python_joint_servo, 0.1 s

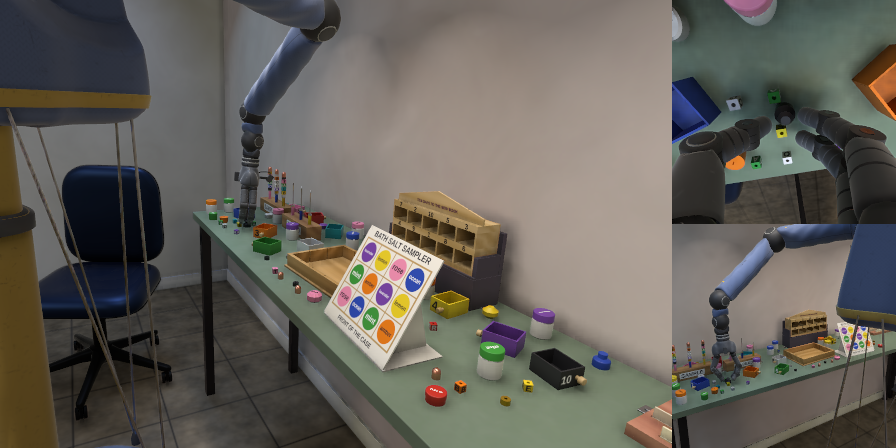R joints 86 4 -128 84 -51 6 -58, 692 85 37, -11 3 -99, -65 -76 5, 29, tips 0 -26 176, 15 25 178, -15 25 178. Torso joints 919. Base. Camera -453 -1041 442, 81 53 -26, 55 -83 4
arm.servo_j([1.498, 0.076, -2.231, 1.468, -0.890, 0.101, -1.020])
arm.gripper.move(0.029)
arm.move_thumb(0.000, -0.026, 0.176)
arm.move_index(0.015, 0.025, 0.178)
arm.move_middle(-0.015, 0.025, 0.178)
torso.move(0.919)
base.move(0.000, 0.000, 0.000)

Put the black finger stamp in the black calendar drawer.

arm.servo_j([1.482, 0.079, -2.221, 1.455, -0.898, 0.088, -1.032])
arm.gripper.move(0.030)
arm.move_index(0.015, 0.026, 0.178)
arm.move_middle(-0.015, 0.026, 0.178)
torso.move(0.920)
base.move(0.000, 0.000, 0.001)
